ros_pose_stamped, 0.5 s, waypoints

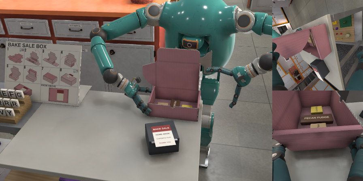R 480 -122 791, -9 85 -52, 99 10 0, 126, tips 0 -78 142, 12 82 141, -12 80 143. L 420 170 886, 8 -76 -64, 26 64 -72, 126, tips 0 95 132, 12 -94 134, -12 -94 134. Base. Camera 1535 233 1600, -77 -32 -55, -35 93 -5
right_pose: {position: {x: 0.4802, y: -0.1222, z: 0.7911}, orientation: {x: -0.585, y: -0.646, z: -0.328, w: 0.364}}
right_gripper: {position: 0.1261}
right_thumb: {thumb_x: 0.0000, thumb_y: -0.0784, thumb_z: 0.1424}
right_index: {index_x: 0.0115, index_y: 0.0821, index_z: 0.1412}
right_middle: {middle_x: -0.0115, middle_y: 0.0802, middle_z: 0.1427}
left_pose: {position: {x: 0.4203, y: 0.1698, z: 0.8857}, orientation: {x: 0.105, y: 0.900, z: -0.413, w: 0.090}}
left_gripper: {position: 0.1261}
left_thumb: {thumb_x: 0.0000, thumb_y: 0.0953, thumb_z: 0.1318}
left_index: {index_x: 0.0115, index_y: -0.0943, index_z: 0.1337}
left_middle: {middle_x: -0.0115, middle_y: -0.0937, middle_z: 0.1337}
base: {forward: 0.0000, left: 0.0000, turn_left: 0.000}

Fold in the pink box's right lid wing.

right_pose: {position: {x: 0.4802, y: -0.1223, z: 0.7904}, orientation: {x: -0.585, y: -0.646, z: -0.329, w: 0.364}}
right_thumb: {thumb_x: 0.0000, thumb_y: -0.0556, thumb_z: 0.1493}
right_index: {index_x: 0.0115, index_y: 0.0651, index_z: 0.1478}
right_middle: {middle_x: -0.0115, middle_y: 0.0628, middle_z: 0.1489}
left_pose: {position: {x: 0.4391, y: 0.1804, z: 0.8577}, orientation: {x: -0.246, y: 0.877, z: -0.406, w: -0.072}}
left_thumb: {thumb_x: 0.0000, thumb_y: 0.0956, thumb_z: 0.1313}
left_index: {index_x: 0.0115, index_y: -0.0944, index_z: 0.1338}
left_middle: {middle_x: -0.0115, middle_y: -0.0942, middle_z: 0.1333}
base: {forward: 0.0001, left: -0.0002, turn_left: 0.000}
